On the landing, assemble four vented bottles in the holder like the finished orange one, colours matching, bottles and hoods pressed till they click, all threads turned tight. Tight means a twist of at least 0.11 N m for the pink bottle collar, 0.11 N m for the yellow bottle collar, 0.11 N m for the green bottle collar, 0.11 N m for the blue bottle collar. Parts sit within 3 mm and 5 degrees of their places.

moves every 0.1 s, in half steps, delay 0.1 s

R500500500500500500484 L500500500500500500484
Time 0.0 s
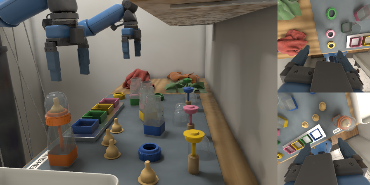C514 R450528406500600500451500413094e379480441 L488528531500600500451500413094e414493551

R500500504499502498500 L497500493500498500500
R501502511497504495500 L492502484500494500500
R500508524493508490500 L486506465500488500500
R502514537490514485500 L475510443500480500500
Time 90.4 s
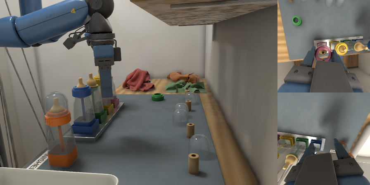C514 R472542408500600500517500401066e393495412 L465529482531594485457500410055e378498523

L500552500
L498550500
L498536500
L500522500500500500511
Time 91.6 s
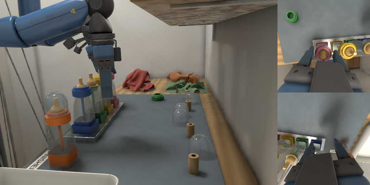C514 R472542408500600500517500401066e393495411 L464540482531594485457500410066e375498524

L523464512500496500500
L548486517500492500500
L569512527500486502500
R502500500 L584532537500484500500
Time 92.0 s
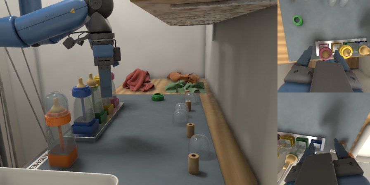C514 R472541408500600500517500401066e393495411 L469533484531594486460500408075e379498522

L587546545502482500500
L584554549502482500500
L580558550500482498500
L578562550500482498500
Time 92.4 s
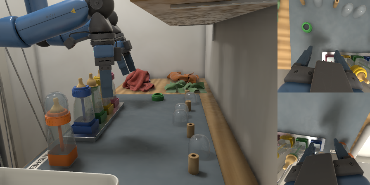C514 R472542408500600500517500401066e393495411 L488542493532594490472500404075e392499517

L578562550502482500500
L578562550502482500500
L571556545500484498500
L560548538500486498500
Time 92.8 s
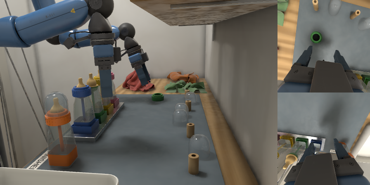C514 R472541408500600500517500401066e393495412 L505556504533594495485500401075e406497516

L543534528502490498500
L524518518502494500500
L509508507
hold
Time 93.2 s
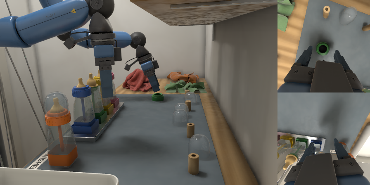C514 R473542408500600500517500401066e393495412 L515564511534594498493500400075e417494517

hold
hold
L502508500
L504518500
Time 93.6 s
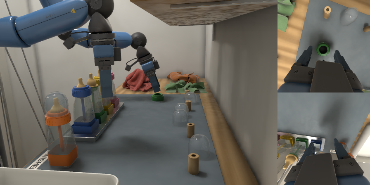C514 R472542408500600500517500401066e393495412 L515564511534594498493500400075e417493517

L506532499
L506542499
L506536499
L504524500500500498478
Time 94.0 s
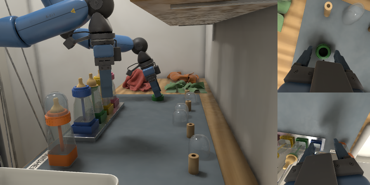C514 R472541408500600500517500401066e393495411 L517571511534594498493500400075e421492517

L502512500
L502504500
hold
hold
